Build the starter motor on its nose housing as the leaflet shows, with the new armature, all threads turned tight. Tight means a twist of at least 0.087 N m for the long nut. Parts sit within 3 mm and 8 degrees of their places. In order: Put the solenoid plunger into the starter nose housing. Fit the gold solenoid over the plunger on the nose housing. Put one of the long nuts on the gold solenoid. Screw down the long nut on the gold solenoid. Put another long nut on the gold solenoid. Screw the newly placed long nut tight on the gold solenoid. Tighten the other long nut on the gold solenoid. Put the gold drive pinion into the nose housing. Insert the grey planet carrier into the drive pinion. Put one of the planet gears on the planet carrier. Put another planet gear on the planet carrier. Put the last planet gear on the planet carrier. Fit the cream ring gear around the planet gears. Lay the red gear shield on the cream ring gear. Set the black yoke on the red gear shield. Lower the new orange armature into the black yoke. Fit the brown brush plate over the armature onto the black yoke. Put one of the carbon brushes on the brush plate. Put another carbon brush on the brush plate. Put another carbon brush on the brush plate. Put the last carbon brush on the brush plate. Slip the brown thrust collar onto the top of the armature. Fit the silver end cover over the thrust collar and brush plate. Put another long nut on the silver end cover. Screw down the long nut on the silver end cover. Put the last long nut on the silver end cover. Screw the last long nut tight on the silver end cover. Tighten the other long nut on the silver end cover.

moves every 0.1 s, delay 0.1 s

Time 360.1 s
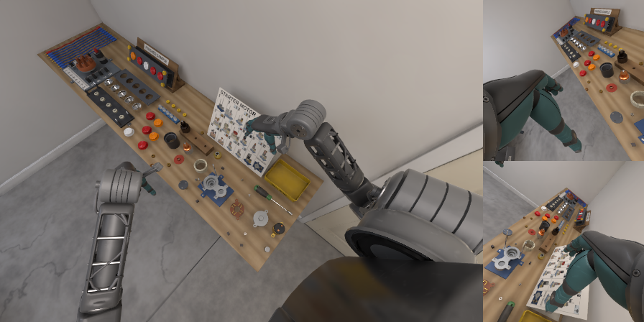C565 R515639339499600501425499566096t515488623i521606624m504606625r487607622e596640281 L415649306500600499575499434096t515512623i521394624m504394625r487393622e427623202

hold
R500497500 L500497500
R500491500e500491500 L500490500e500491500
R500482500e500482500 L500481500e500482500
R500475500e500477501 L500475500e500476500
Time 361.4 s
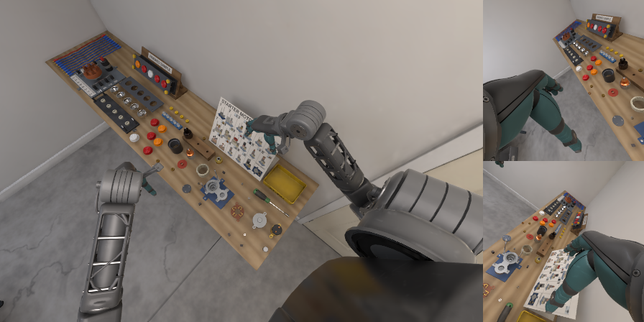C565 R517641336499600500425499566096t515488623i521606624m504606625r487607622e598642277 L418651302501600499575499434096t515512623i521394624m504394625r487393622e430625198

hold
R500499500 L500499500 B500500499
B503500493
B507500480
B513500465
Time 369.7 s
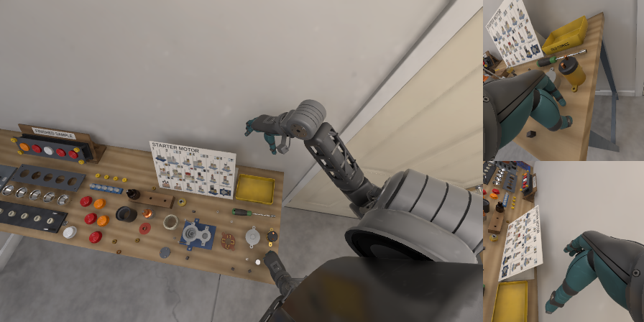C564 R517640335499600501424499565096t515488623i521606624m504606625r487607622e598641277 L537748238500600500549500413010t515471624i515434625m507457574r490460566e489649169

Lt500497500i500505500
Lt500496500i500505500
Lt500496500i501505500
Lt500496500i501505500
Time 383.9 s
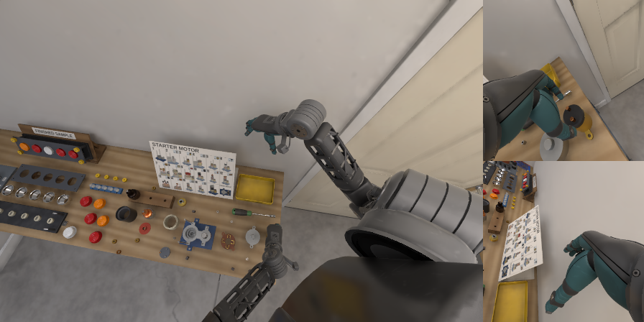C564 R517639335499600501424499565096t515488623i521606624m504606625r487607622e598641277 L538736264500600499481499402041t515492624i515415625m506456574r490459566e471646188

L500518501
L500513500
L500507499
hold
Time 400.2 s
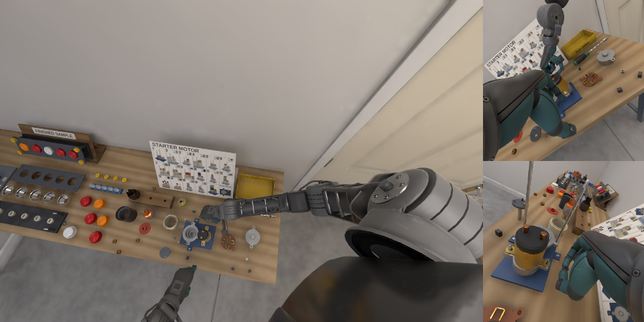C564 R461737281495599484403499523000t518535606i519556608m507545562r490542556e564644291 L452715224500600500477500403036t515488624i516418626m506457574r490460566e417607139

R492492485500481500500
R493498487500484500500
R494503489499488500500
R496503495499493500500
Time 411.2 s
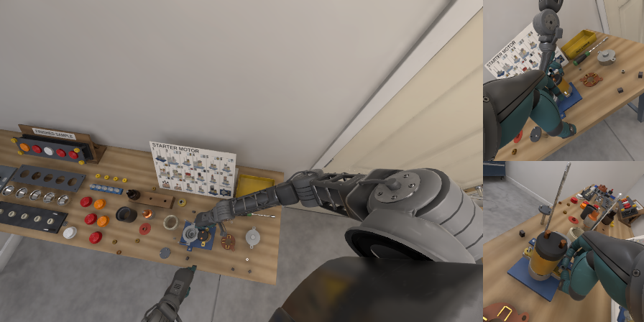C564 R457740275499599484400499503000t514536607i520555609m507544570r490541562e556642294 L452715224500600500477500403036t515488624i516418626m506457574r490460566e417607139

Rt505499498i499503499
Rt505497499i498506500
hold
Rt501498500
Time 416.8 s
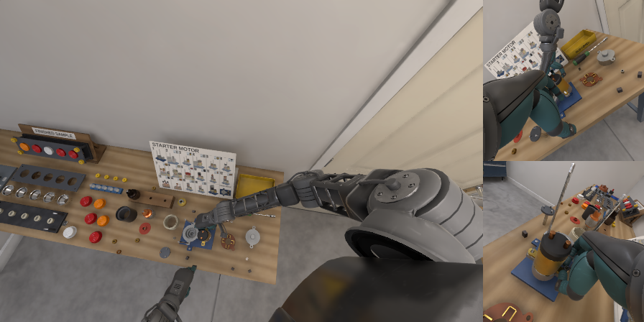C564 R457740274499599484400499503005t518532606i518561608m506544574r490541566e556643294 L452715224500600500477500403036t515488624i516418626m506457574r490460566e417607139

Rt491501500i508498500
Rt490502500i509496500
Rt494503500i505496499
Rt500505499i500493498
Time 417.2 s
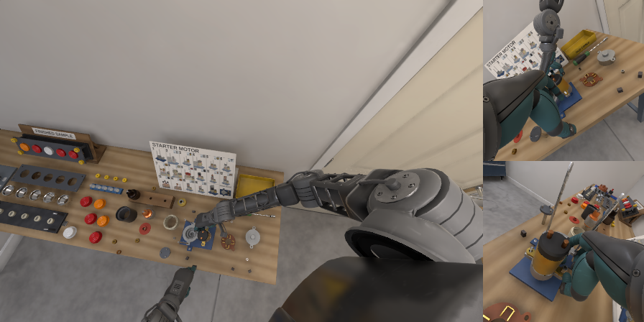C564 R457740275499599484400499504002t508534606i528559608m506544574r490541566e556643294 L451715224500600500477500403036t515488624i516418626m506457574r490460566e417607139

Rt504508499i495491497
Rt506508498i494490496
Rt506505499i496494498
hold
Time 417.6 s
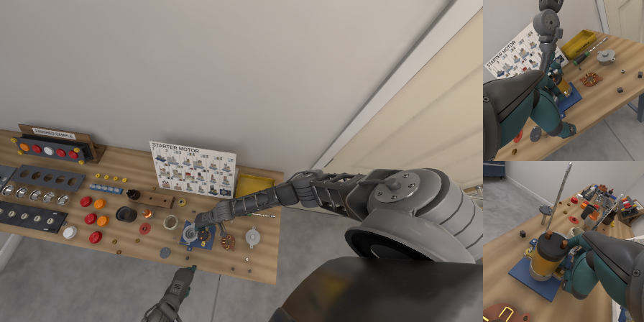C564 R457740275499599484400499503000t509539606i524554608m506544574r490541566e556643294 L451715224500600500477500403036t515488624i516418626m506457574r490460566e417607139

Rt507504498
Rt508504498i497495497
Ri497495496
Rt509504497i497495496
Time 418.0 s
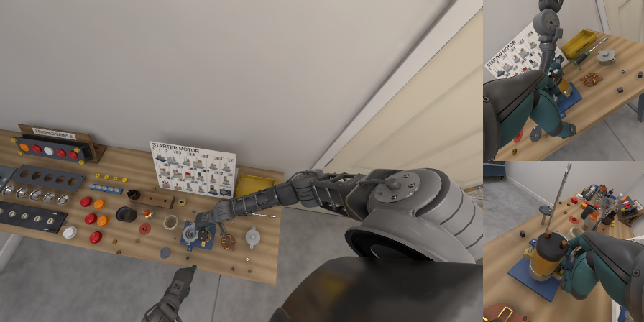C564 R457740275499599484400499503000t511538606i522555608m506544574r490541566e556642294 L451715224500600500477500403036t515488624i516418626m506457574r490460566e417607139

Rt509504497
Ri499495497
hold
Rt505496500i499504500
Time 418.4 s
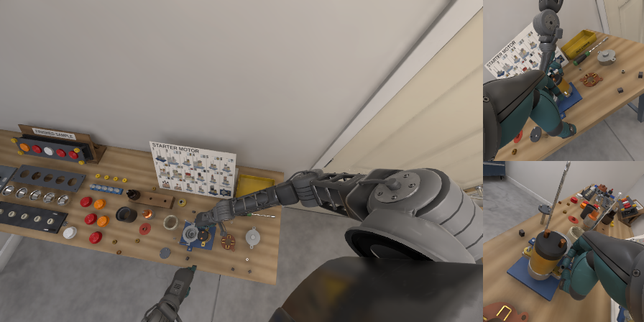C564 R457740276499599484400499503000t514537606i519555608m506544574r490541566e556642294 L452715224500600500477500403036t515488624i516418626m506457574r490460566e417607139

Rt505495500i499506501
Ri499506500
Rt498498500i503503500
Rt493500500i507500500
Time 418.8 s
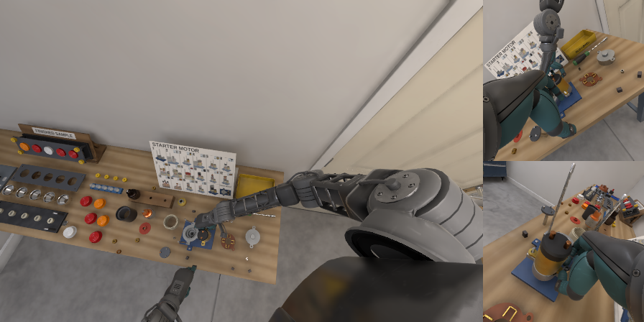C564 R457740274499599484400499503005t518532606i519561608m506544574r490541566e556643294 L452715224500600500477500403036t515488624i516418626m506457574r490460566e417607139

Rt490501500i509497500
Rt492502500i507496500
Rt497504500i502494499
Rt503507499i497492498
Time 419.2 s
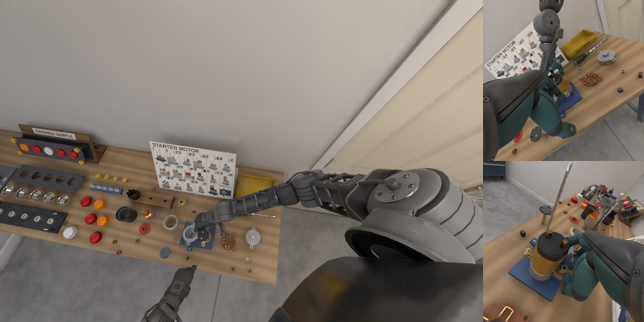C564 R457740275499599484400499504002t508534606i528558608m506544574r490541566e556643294 L451715224500600500477500403036t515488624i516418626m506457574r490460566e417607139

Rt506509498i494490496
Rt506506499
hold
Rt507504498i497495497
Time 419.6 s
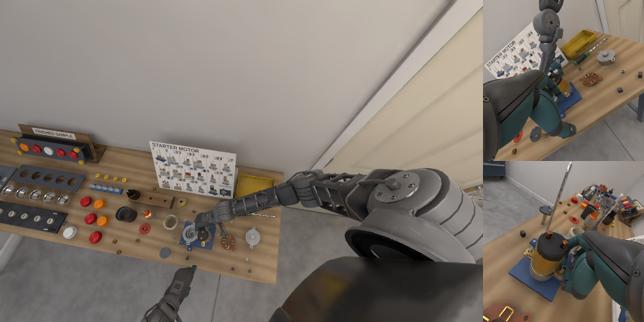C564 R457740275499599484400499503000t510538606i525554608m506544574r490541566e556643294 L452715224500600500477500403036t515488624i516418626m506457574r490460566e417607139

hold
Rt508505497i497495497
Rt507506496i497495497
Rt507506496
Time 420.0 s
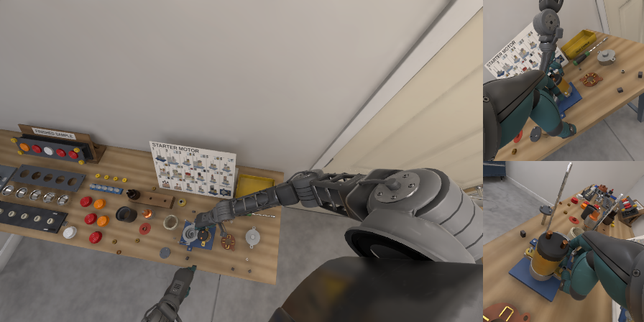C564 R457740275499599484400499503000t514536607i522555608m506544574r490541566e556643294 L452715224500600500477500403036t515488624i516418626m506457574r490460566e417607139

Rt506507496i498494497
hold
Rt502499499i499502500
Rt502498499i500505500
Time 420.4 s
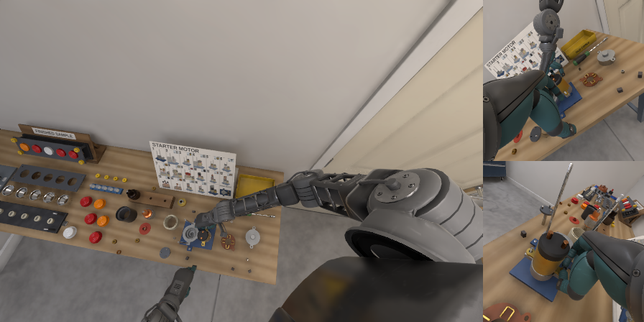C564 R457740274499599484400499503000t518535607i519556608m506544574r490541566e556643294 L452715224500600500477500403036t515488624i516418626m506457574r490460566e417607139

Rt501497499i499506500
Rt499498500i501504500
Rt494499500i505501500
Rt490501501i508498500
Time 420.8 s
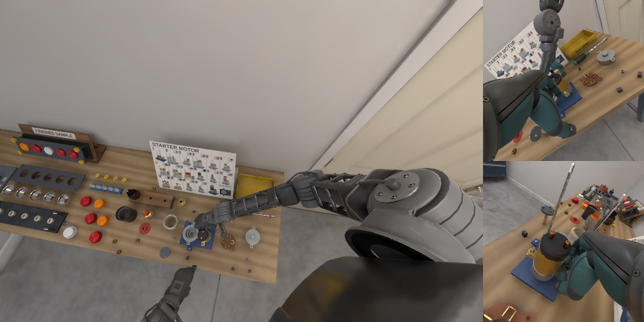C564 R457740274499599484400499503006t516532606i520562608m506544574r490541566e556643294 L452715224500600500477500403036t515488624i516418626m506457574r490460566e417607139

Rt490502500i508496500
Rt495503500i504495499
Rt501506499i499492498
Rt506509498i495490497
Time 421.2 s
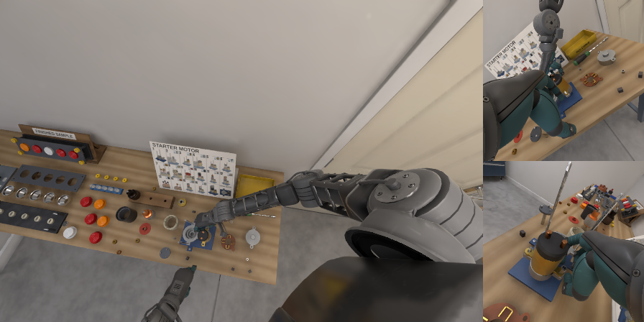C564 R457740275499599484400499504000t508536606i528557608m506544574r490541566e556643294 L451715224500600500477500403036t515488624i516418626m506457574r490460566e417607139

Rt506508498i494490497
Rt506504499i497495498
Ri497495497
Rt507504498
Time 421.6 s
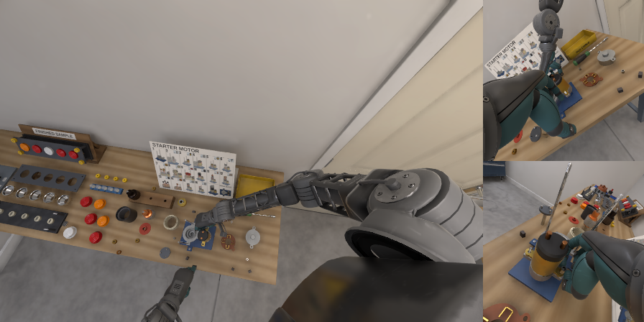C564 R457740275499599484400499503000t509539606i524554608m506544574r490541566e556643294 L451715224500600500477500403036t515488624i516418626m506457574r490460566e417607139

Rt508504497i497495496
Rt509504497
Rt509504497i498495496
Ri498495497
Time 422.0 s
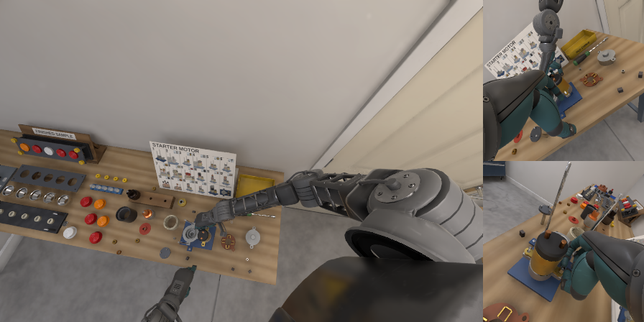C564 R457740275499599484400499503000t512538606i521555608m506544574r490541566e556642294 L451715224500600500477500403036t515488624i516418626m506457574r490460566e417607139

Rt509505497
hold
Rt505497500i499504500
Rt503496499i499506500
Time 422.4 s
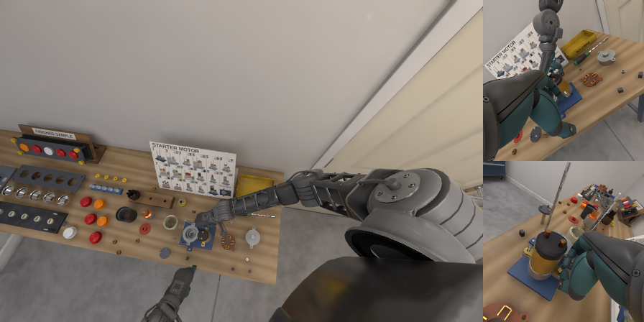C564 R457740275499599484400499503000t517535606i519556608m506544574r490541566e556642294 L452715224500600500477500403036t515488624i516418626m506457574r490460566e417607139

Rt501496500i500506500
Rt496499500i503502500
Rt492501500i507499500
Rt490502500i509496500
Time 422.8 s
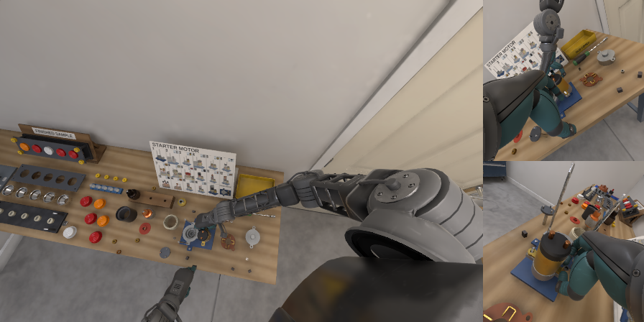C564 R457740274499599484400499503005t514533606i522561608m506544574r490541566e556643294 L452715224500600500477500403036t515488624i516418626m506457574r490460566e417607139

Rt493502500i506496500
Rt499504500i501494499
Rt504507499i496491497
Rt506509498i494490496
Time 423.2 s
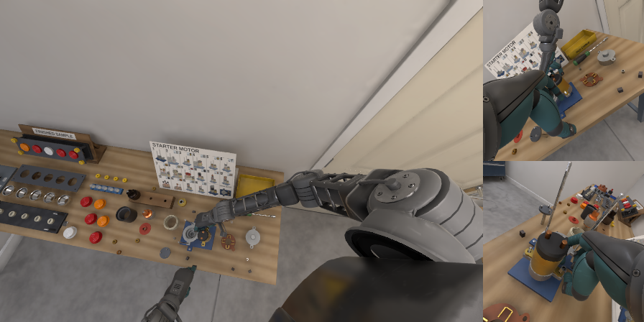C564 R457740275499599484400499504000t509537606i526555608m506544574r490541566e556643294 L451715224500600500477500403036t515488624i516418626m506457574r490460566e417607139

Rt506506498i496493497
hold
Rt507504498i498495497
Rt508504498i497495497
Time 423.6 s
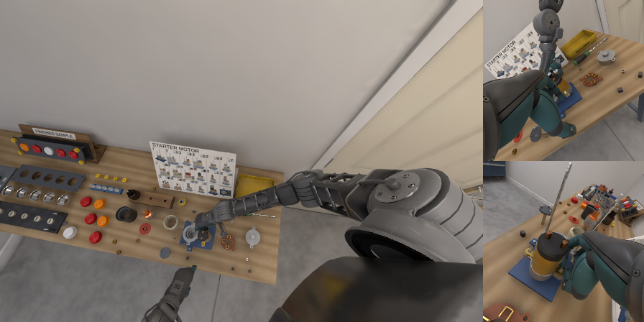C564 R457740275499599484400499503000t510538606i524554608m506544574r490541566e556643294 L452715224500600500477500403036t515488624i516418626m506457574r490460566e417607139

Rt508504497
Rt509505497i497495497
Ri497495497
Rt509506496
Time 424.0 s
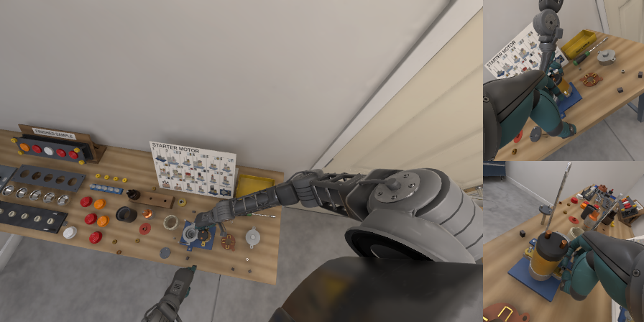C564 R457740275499599484400499503000t513536607i520555608m506544574r490541566e556642294 L452715224500600500477500403036t515488624i516418626m506457574r490460566e417607139

hold
Rt504498499i499502500
Rt503497499i499505500
Ri499506500
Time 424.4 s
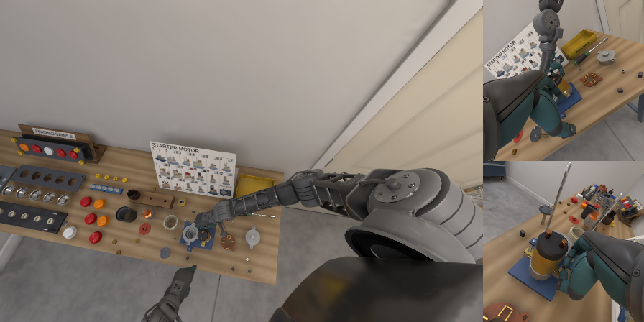C564 R457740274499599484400499503003t518533606i518558608m506544574r490541566e556643294 L452715224500600500477500403036t515488624i516418626m506457574r490460566e417607139

Rt498499500i502504500
Rt493500500i506501500
Rt490501500i509497500
Rt491502500i508496500
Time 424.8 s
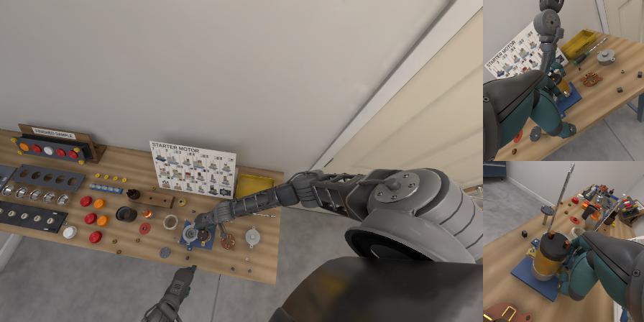C564 R457740274499599484400499503005t512533606i524561608m506544574r490541566e556643294 L452715224500600500477500403036t515488624i516418626m506457574r490460566e417607139

Rt496503500i503494499
Rt502506499i497492498
Rt506509498i494490496
Rt507507499
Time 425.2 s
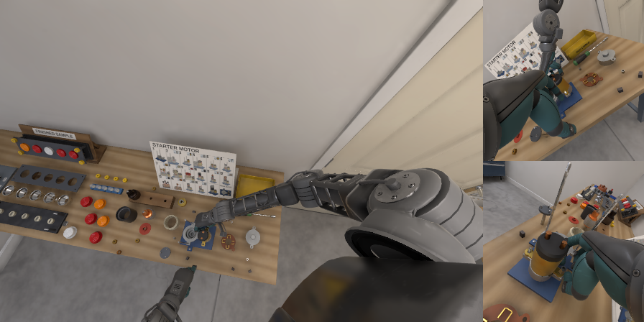C564 R457740275499599484400500504000t509538605i525554607m506544574r490541566e556643294 L452715224500600500477500403036t515488624i516418626m506457574r490460566e417607139

hold
Rt506504498
Rt507504498i497495497
Rt508504497
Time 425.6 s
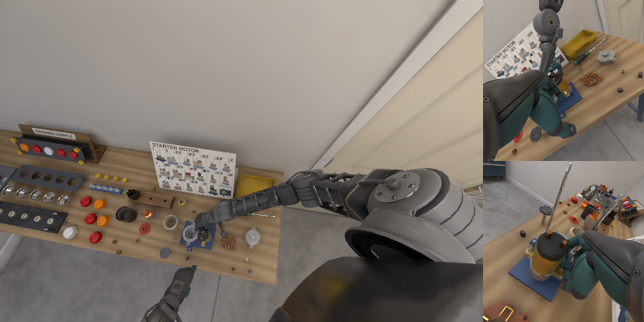C564 R457740275499599484400499503000t510538606i524554608m506544574r490541566e556643294 L451715224500600500477500403036t515488624i516418626m506457574r490460566e417607139

Ri497495497
Rt509505497i497495497
hold
Rt509506496
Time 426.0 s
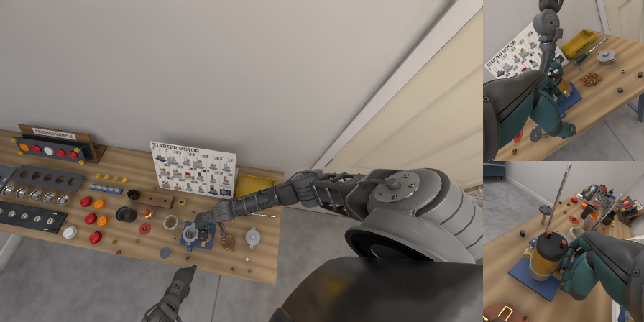C564 R457740275499599484400499503000t513536607i519555608m506544574r490541566e556642294 L452715224500600500477500403036t515488624i516418626m506457574r490460566e417607139

Rt505498499i499502500
Rt504498499i499504500
Rt503497499i499506500
Rt500498500i501504500
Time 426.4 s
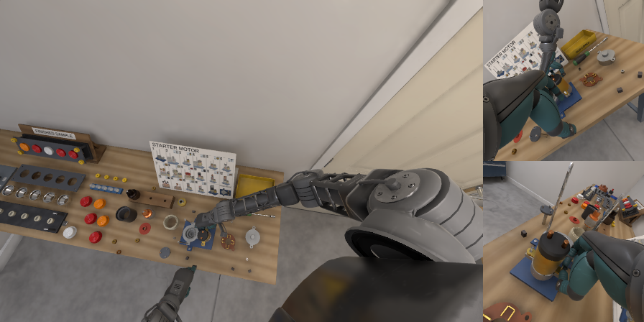C564 R457740274499599483400500503003t519533606i518560608m506544574r490541566e556643294 L452715224500600500477500403036t515488624i516418626m506457574r490460566e417607139

Rt495499500i504502500
Rt491501500i508498500
Rt490502500i509496500
Rt494503501i505495500
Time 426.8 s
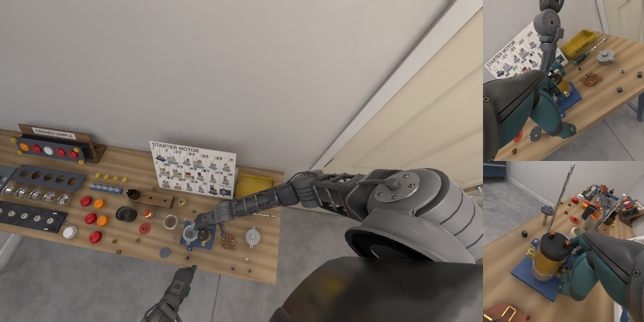C564 R457740274499599484400499503004t510533606i526560609m506544574r490541566e556643294 L452715224500600500477500403036t515488624i516418626m506457574r490460566e417607139

Rt500505500i500493499
Rt505508499i495491497
Rt506509497i494490495
Rt506505498i496494497
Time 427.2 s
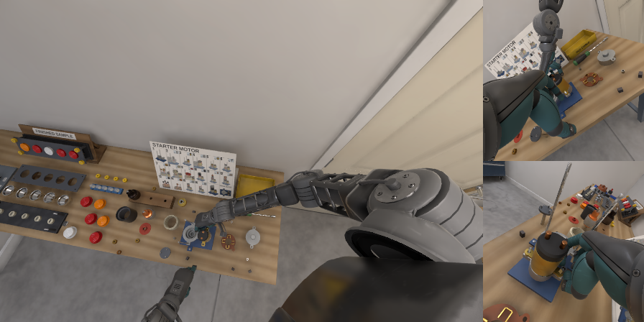C564 R457740275499599484400499504000t509539606i525554607m506544574r490541566e556643294 L452715224500600500477500403036t515488624i516418626m506457574r490460566e417607139

hold
Rt507503498i497495497
hold
Rt508504497i497495497
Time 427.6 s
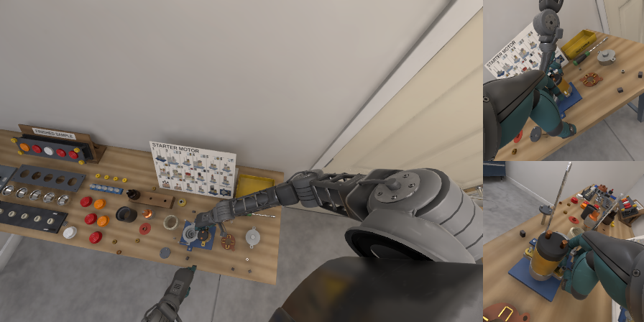C564 R457740275499599484400499503000t510538606i523554608m506544574r490541566e556643294 L451715224500600500477500403036t515488624i516418626m506457574r490460566e417607139

Rt509504497i497495497
Ri497495497
Rt509506497
Ri500495497
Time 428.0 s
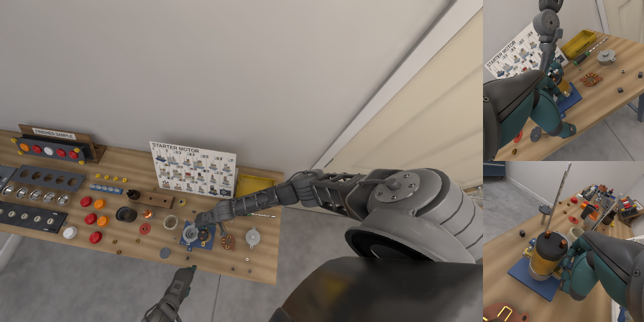C564 R457740275499599484400499503000t514536607i519555608m506544574r490541566e556642294 L452715224500600500477500403036t515488624i516418626m506457574r490460566e417607139

Rt504498499i499503500
Rt503497499i499506500
Rt502497499
Rt498498500i503503500
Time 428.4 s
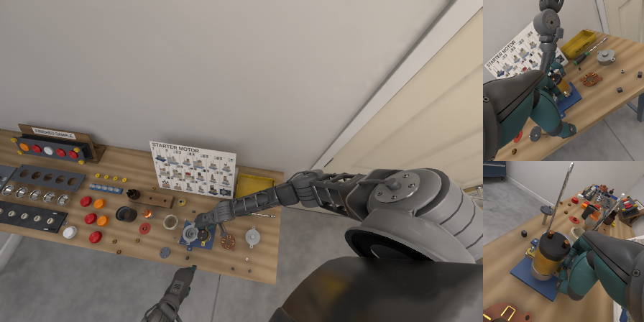C564 R457740274499599483400500503004t518533606i518560608m506544574r490541566e556643294 L452715224500600500477500403036t515488624i516418626m506457574r490460566e417607139

Rt493500500i507500500
Rt490501500i509497500
Rt492502500i507496500
Rt497504500i502494499
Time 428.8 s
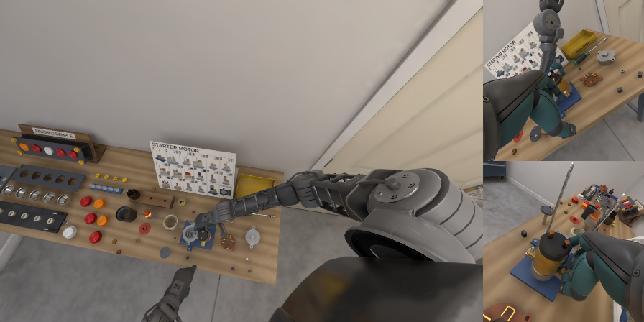C564 R457740275499599484400499503004t509533606i528560609m506544574r490541566e556643294 L451715224500600500477500403036t515488624i516418626m506457574r490460566e417607139

Rt503507499i497492497
Rt506509498i494490496
Rt506506499
Rt506504499i497495498
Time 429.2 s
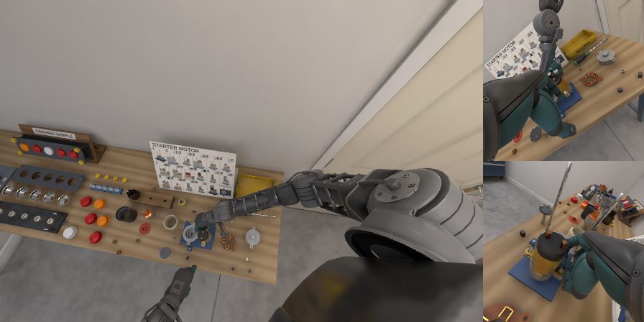C564 R457740275499599484400499504000t509539606i525554607m506544574r490541566e556643294 L452715224500600500477500403036t515488624i516418626m506457574r490460566e417607139

hold
Rt507504497i497495497
Rt508504497
Rt509504497i497495497
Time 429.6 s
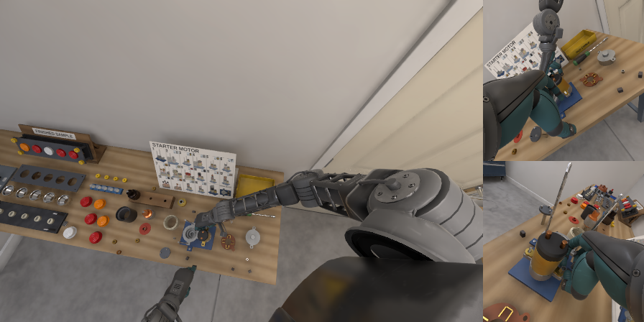C564 R457740275499599484400499503000t510538606i523554608m506544574r490541566e556643294 L451715224500600500477500403036t515488624i516418626m506457574r490460566e417607139

Rt509505497i497495497
hold
Rt508506496i499495497
Rt505498500i499502501
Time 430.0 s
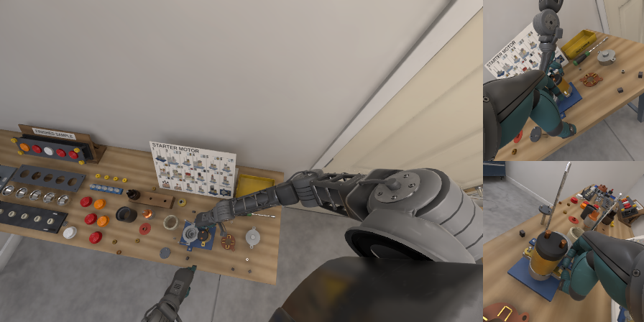C564 R457740275499599484400499503000t515536607i519555608m506544574r490541566e556642294 L452715224500600500477500403036t515488624i516418626m506457574r490460566e417607139

Rt504497499i499505500
Rt503497499i499506500
Rt499498500i501504500
Rt494500500i505501500
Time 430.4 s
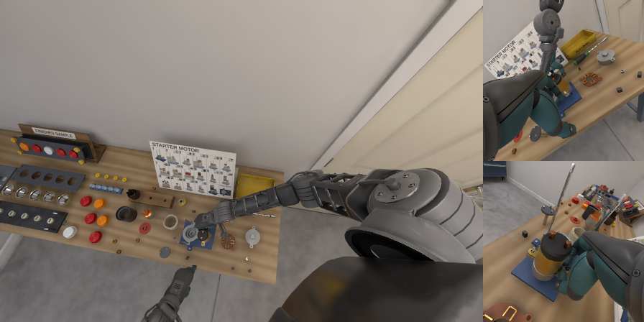C564 R457740274499599484400499503005t518532606i518561608m506544574r490541566e556643294 L452715224500600500477500403036t515488624i516418626m506457574r490460566e417607139

Rt491501500i509498500
Rt490502500i508496500
Rt495503500i504495499
Rt501506499i499493498
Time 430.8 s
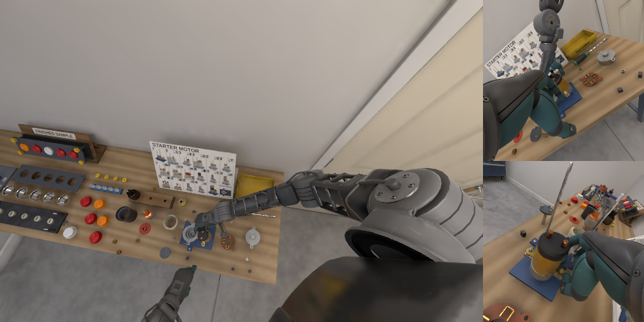C564 R457740275499599484400499504002t507534606i528559608m506544574r490541566e556643294 L451715224500600500477500403036t515488624i516418626m506457574r490460566e417607139

Rt505508498i495490497
Rt506508498i494490497
Rt506504499i497494498
Ri497495497
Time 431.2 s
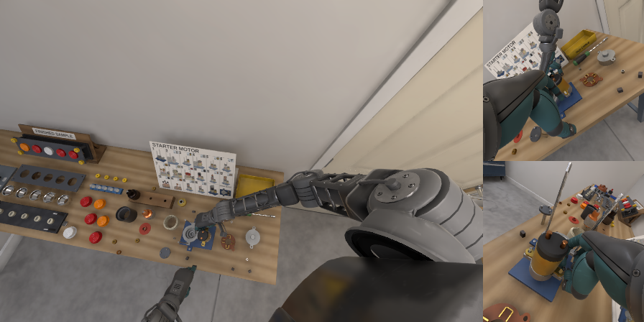C564 R457740275499599484400499503000t509539606i524553608m506544574r490541566e556643294 L451715224500600500477500403036t515488624i516418626m506457574r490460566e417607139

Rt507504498i497496497
Rt508504498
Rt509504497i498495496
Ri498495496
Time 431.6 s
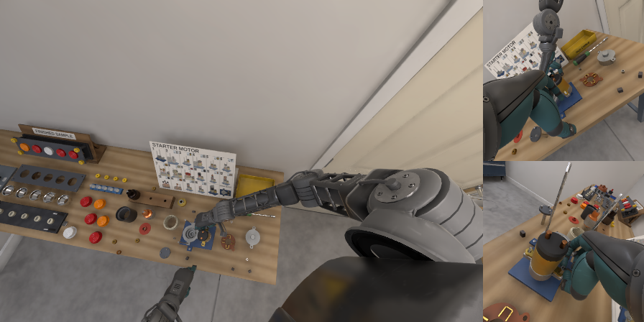C564 R457740275499599484400499503000t511537606i522555608m506544574r490541566e556642294 L452715224500600500477500403036t515488624i516418626m506457574r490460566e417607139

Rt508505497
Rt508506497i499495497
hold
Rt504498500i498503501
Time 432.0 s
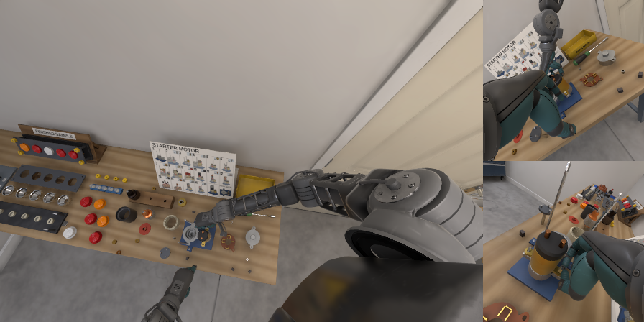C564 R457740275499599484400499503000t516535607i519556608m506544574r490541566e556642294 L452715224500600500477500403036t515488624i516418626m506457574r490460566e417607139

Rt503497499i498506500
Rt501497499i499506500
Rt497499500i504503500
Rt492500500i507499500
